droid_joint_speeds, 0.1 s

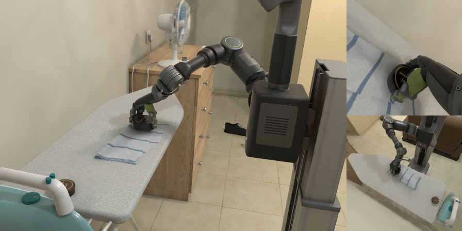R joints 131 48 54 118 74 70 -93, 504 -104 917, 0 0 -100, 96 -29 0, 81, tips 17 -3 113, 25 94 111, 6 95 114, -11 94 113, -28 87 96. Torso joints 687. Camera 151 1045 1418, 19 -91 -37, -98 -22 4

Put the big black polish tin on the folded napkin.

[-0.08, -0.02, -0.07, 0.02, -0.12, -0.08, 0.09, 0.21, 0.000, 0.000, 0.000, 0.000, 0.000, 0.000, 0.000, 0.000, 0.000, 0.000, 0.000, 0.000, 0.000, 0.000, 0.000, 0.000]
